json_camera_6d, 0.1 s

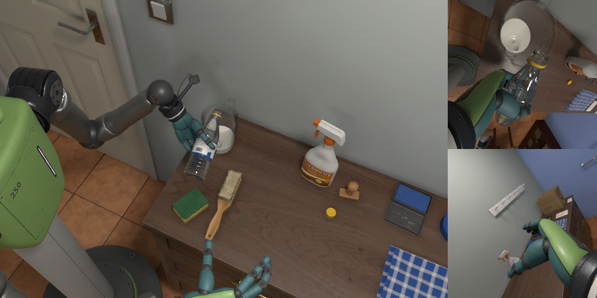R 24 202 823, 35 -70 62, 93 22 -28, 96, tips 15 -12 123, 21 106 124, 4 106 125, -13 107 122, -28 104 102. L -36 -2 1274, 66 73 -17, -1 -23 -97, 38, tips 16 -20 123, 20 -71 124, 4 -75 125, -13 -80 122, -29 -79 109. Camera 2049, 1 -55 -84
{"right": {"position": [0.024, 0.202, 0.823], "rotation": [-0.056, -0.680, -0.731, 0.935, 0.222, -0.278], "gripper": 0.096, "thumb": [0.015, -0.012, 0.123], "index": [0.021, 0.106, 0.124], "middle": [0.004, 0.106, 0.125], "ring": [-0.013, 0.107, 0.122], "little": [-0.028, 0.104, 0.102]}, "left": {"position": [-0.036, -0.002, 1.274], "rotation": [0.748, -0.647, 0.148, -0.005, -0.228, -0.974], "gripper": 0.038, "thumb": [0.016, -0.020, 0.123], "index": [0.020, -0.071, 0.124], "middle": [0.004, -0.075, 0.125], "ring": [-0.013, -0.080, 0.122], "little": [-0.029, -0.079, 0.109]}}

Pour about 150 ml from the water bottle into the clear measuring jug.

{"right": {"position": [0.024, 0.202, 0.823], "rotation": [-0.056, -0.680, -0.731, 0.935, 0.222, -0.278], "gripper": 0.096, "thumb": [0.015, -0.012, 0.123], "index": [0.021, 0.106, 0.124], "middle": [0.004, 0.106, 0.125], "ring": [-0.013, 0.107, 0.122], "little": [-0.028, 0.104, 0.102]}, "left": {"position": [-0.036, -0.002, 1.272], "rotation": [0.751, -0.636, 0.177, 0.011, -0.256, -0.967], "gripper": 0.023, "thumb": [0.017, -0.044, 0.118], "index": [0.020, -0.060, 0.122], "middle": [0.004, -0.068, 0.123], "ring": [-0.013, -0.077, 0.121], "little": [-0.027, -0.076, 0.109]}}
